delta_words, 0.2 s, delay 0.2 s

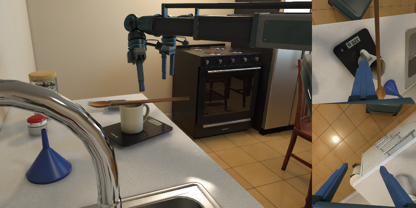R 58 287 1237, 0 100 0, -42 -1 -91, 80. L -50 263 921, 11 90 -42, 22 -44 -87, 0. Camera 1322, 0 33 94, 100 0 0

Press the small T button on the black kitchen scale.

R right 0 L right 14 down 1 away 29 tipaway 0 open 1
